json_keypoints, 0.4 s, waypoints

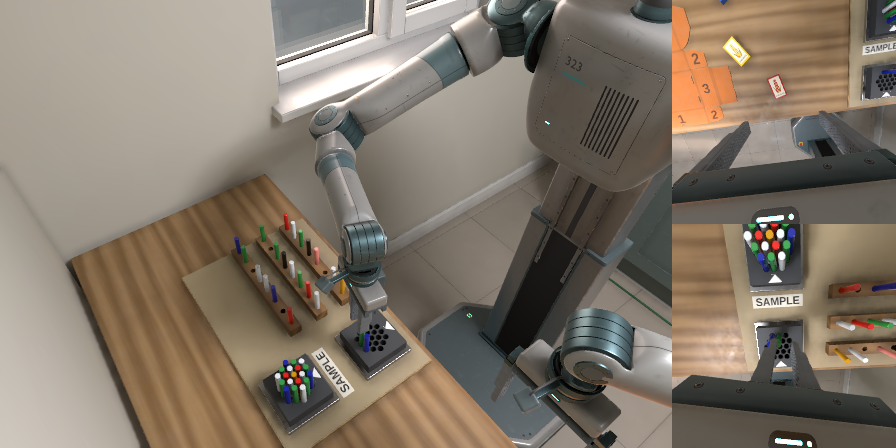R 577 -83 133, 0 0 -100, -20 -98 0, 26. L 529 295 272, 0 0 -100, 0 -100 0, 128. Base. Camera 944 355 1049, -39 -56 -73, -82 58 -1
{"right": {"points": [577.1, -82.8, 253.3, 581.5, -60.5, 133.3, 572.2, -105.2, 133.3]}, "left": {"points": [529.5, 295.7, 391.7, 529.2, 221.4, 271.8, 529.2, 369.4, 271.5]}, "base": [0.0, 0.0, 0.000]}

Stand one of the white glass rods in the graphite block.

{"right": {"points": [594.8, -207.5, 251.2, 599.2, -185.0, 131.2, 589.8, -229.8, 131.2]}, "left": {"points": [529.2, 294.4, 391.9, 529.1, 220.3, 272.0, 529.0, 368.3, 271.9]}, "base": [-0.1, 0.0, 0.000]}
